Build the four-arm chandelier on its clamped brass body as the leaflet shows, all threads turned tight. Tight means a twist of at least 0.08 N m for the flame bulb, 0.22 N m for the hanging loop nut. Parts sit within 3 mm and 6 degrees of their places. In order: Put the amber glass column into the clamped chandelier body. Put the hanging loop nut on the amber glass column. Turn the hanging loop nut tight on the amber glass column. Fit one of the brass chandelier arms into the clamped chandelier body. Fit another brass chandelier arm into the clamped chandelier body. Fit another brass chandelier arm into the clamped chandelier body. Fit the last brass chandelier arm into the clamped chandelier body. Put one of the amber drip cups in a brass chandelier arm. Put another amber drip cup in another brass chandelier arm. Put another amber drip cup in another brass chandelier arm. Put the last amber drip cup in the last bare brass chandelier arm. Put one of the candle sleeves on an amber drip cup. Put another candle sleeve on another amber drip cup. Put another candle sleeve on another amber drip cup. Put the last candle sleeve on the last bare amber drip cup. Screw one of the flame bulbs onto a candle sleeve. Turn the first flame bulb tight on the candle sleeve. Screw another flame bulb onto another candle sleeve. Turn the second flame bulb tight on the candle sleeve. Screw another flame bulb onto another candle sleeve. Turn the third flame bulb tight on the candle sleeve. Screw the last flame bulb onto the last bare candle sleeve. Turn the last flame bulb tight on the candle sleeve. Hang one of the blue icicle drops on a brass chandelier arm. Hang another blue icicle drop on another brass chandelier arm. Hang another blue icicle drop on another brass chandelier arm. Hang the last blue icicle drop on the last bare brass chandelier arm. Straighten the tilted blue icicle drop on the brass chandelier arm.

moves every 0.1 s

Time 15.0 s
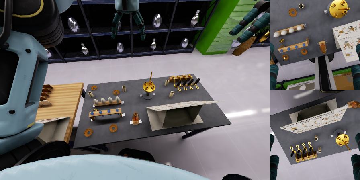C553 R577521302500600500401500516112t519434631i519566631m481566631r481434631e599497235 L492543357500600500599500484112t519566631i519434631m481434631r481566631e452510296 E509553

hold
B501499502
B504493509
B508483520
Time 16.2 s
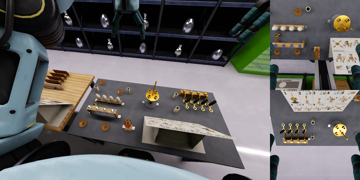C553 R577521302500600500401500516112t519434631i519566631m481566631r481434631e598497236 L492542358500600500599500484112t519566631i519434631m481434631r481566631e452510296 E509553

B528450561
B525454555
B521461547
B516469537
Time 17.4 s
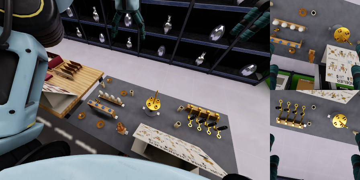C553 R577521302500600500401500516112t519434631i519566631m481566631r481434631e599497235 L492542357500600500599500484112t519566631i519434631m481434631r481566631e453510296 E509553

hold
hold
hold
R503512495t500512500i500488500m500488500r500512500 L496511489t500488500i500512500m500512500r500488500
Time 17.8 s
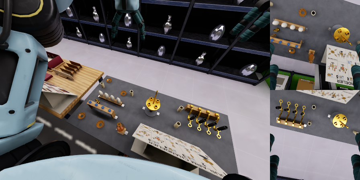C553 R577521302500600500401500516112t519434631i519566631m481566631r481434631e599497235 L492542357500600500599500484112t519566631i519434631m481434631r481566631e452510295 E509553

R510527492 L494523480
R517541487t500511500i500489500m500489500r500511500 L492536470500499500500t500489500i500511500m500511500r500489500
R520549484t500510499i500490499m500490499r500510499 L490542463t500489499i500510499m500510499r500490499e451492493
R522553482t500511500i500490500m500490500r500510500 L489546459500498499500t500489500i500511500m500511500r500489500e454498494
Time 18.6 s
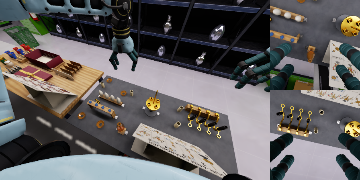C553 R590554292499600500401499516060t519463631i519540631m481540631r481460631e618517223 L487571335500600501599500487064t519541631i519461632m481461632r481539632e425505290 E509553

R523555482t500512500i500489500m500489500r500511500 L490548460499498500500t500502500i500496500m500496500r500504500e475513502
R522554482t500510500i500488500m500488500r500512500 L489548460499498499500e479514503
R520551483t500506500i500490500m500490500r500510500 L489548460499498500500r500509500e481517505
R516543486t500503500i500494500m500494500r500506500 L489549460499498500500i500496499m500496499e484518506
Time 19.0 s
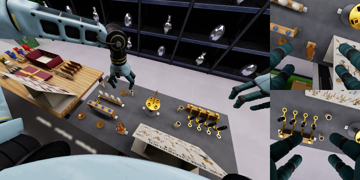C553 R599574286499600501401499516035t519476631i519527632m481527632r481473632e626543218 L483589321500600500599500490067t519542631i519459632m481459632r481541632e416510291 E509553

R512532489t500504499i500496499m500496499r500504499 L489549460500498500500e485523509
R507518493t500501500 L489548460500498500500e489522510
L489548460500498499500e490525511
R500501498 L489548460499498499500e493530513
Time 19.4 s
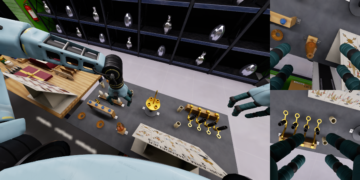C553 R602582284499600500401499516029t519478631i519523631m481523631r481477631e625559218 L480607307500600501600500493069t519543631i519458631m481458631r481543631e412518294 E509553

L490548459e491540515
L490547460500499500500e493543515
L491545462500499500500e494545513
L492537469e497536510
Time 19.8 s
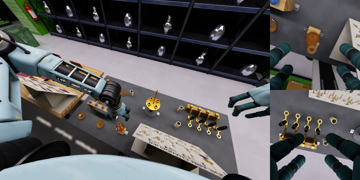C553 R602582284500600500401500516029t519477631i519523631m481523631r481477631e626558218 L476624293500600500600500494069t519543631i519457631m481457631r481543631e410532300 E509553

L494527476500499499500e497531505
L496515485
hold
hold
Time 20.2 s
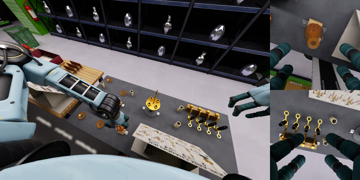C553 R602582284500600500401500516029t519477631i519523631m481523631r481477631e626558218 L475631287501600500600499495069t519543631i519457631m481457631r481543631e409540301 E509553

hold
L499500500
hold
hold
R499499498 L498500499
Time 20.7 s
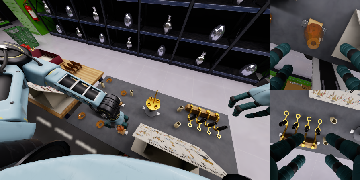C553 R602582284500600500401500516029t519477631i519523631m481523631r481477631e626558218 L475631287501600500600499495069t519543631i519457631m481457631r481543631e409540301 E509553

R498499497
hold
hold
R499499499
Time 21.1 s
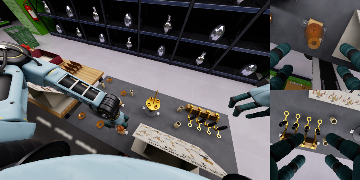C553 R602582284500600500401500516029t519477631i519523631m481523631r481477631e625559218 L475631287501600500600499495069t519543631i519457631m481457631r481543631e409540301 E509553

hold
hold
L498508503t500490500i500505500m500505500r500490500e499511500
L498518507500500501500e498520502
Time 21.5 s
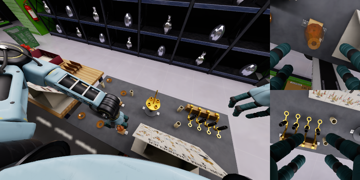C553 R602582284500600500401500516029t519477631i519523631m481523631r481477631e625558218 L475632287500600500600500495067t519541631i519458631m481458631r481541632e408541301 E509553

L498527507t500495499i500505500m500505500r500496499
L498532505t500497499i500505500m500505500r500496499e502528503
L498535502t500499500i500505500m500505500e502530501
L499535500t500495500i500507500m500507500r500492499e501531500
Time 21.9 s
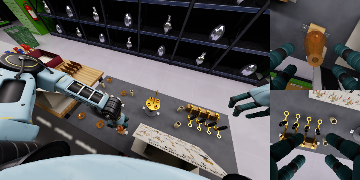C553 R602582284500600500401500516029t519477631i519523631m481523631r481477631e625558218 L474643289499600499600501495053t519534631i519464631m481464631r481534631e409551302 E509553

L499532499t500499500i500503500m500503500r500499500e502528499
L499529499e500527497
L499523499t500502500
L499517499
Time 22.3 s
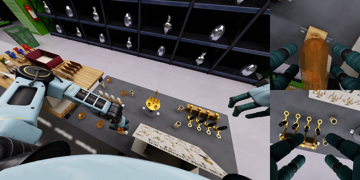C553 R602582284500600500401500516029t519477631i519523631m481523631r481477631e625559218 L474654289499600500600501495049t519532631i519467631m481467631r481532631e410561302 E509553

L499509499
hold
hold
hold
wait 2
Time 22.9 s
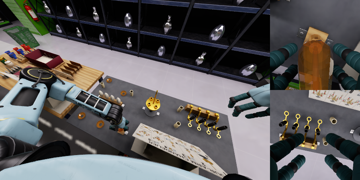C553 R602582284500600500401500516029t519477631i519523631m481523631r481477631e625559218 L474656289500600500600500495050t519533631i519467631m481467631r481533631e410562301 E509553

hold
L500499499
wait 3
Lt500494500i500506500m500506500r500494500
Lt500488500i500512500m500512500r500488500
Lt500488500i500512500m500512500r500488500
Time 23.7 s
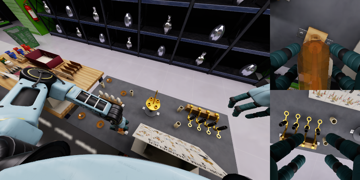C553 R602582284500600500401500516029t519477631i519523631m481523631r481477631e625559218 L474656289500600500600500495038t519526631i519473631m481473631r481527631e410562301 E509553

Lt500497499i500506499m500505499r500495499
Lt500493497i500514495m500513495r500488496
Lt500487495i500523491m500523491r500479492
L499498499t500490497i500517495m500516495r500485495
L499489499t500491498i500515496m500514496
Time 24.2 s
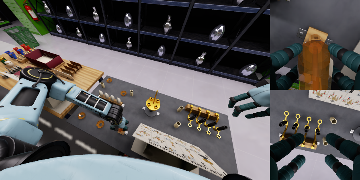C553 R602582284500600500401500516029t519477631i519523631m481523631r481477631e626559218 L474656289500600500600500495035t519526630i519475631m481475630r481525631e410562301 E509553

L499477499
L499467499t500489497i500518494m500517495r500482494
L501463500t500490497i500517495m500515495r500484495
L507458506t499489497i500519494m500518494r500481494
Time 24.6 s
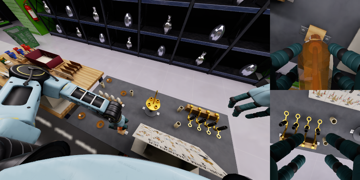C553 R602582284500600500401500516029t519477631i519523631m481523631r481477631e625559218 L474647289500600500600500495035t519526630i519474631m481475630r481525630e407557301 E509553

L515455513t499487497i500522493m500520494r500479493
L523453520t499486496i500523492m500522493r500478492
L528453525
L530452527e520476509
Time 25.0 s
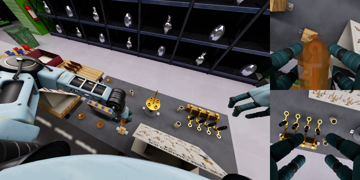C553 R602582284500600500401500516029t519477631i519523631m481523631r481477631e626559218 L482631296499600500600501495035t519525630i519475631m481475631r481525630e410550303 E509553

L531452527e523476509
L531453526e524479508
L531454527e524480507
L531456527
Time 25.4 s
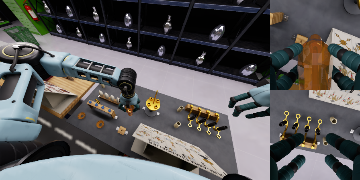C553 R602582284500600500401500516029t519477631i519523631m481523631r481477631e625559218 L493614306499600500600501495035t519525630i519475631m481475631r481525630e419541305 E509553

L532456528
L533456528
L534456529
L534458529
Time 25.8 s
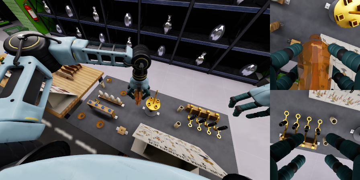C553 R602582283500600500401500516029t519477631i519523631m481523631r481477631e625558218 L505598316499600499600501495035t519525630i519475631m481475631r481525630e430536307 E509553

L535459529
L534460528
L532462527
L526467523
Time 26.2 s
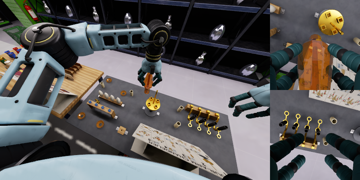C553 R602582283500600500401500516029t519477631i519523631m481523631r481477631e625558218 L518584327499600499600501495035t519525630i519475631m481475631r481525630e444531307 E509553

L519475517
L509485509
hold
L499497500
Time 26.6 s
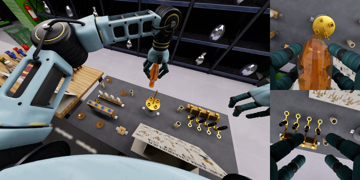C553 R602582283500600500401500516029t519477631i519523631m481523631r481477631e625558218 L523578332499600499600501495035t519525630i519475631m481475631r481525630e451530306 E509553

L498498499501500499500
hold
hold
L508501497
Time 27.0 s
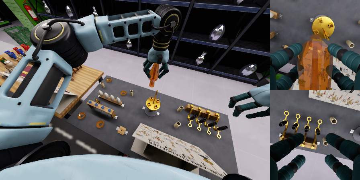C553 R602582283500600500401500516029t519477631i519523631m481523631r481477631e625558218 L523578332500600500600500495035t519525630i519475631m481475631r481525630e451530306 E509553

L516504494
L523507492
L523509491
L516512493
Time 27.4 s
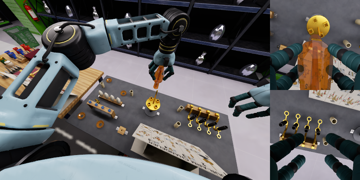C553 R602582283500600500401500516029t519477631i519523631m481523631r481477631e625558218 L530580330500600500600500495034t519525630i519475631m481475631r481525630e458531304 E509553

L508515495
L502515497
L499515498
L499520499
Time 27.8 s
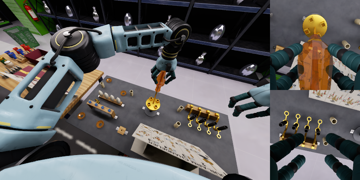C553 R602582283500600500401500516029t519477631i519523631m481523631r481477631e625558218 L533586329500600500600500495034t519525630i519475631m481475631r481525630e460534305 E509553

L499528499
L499533499
L499535499
L499534499
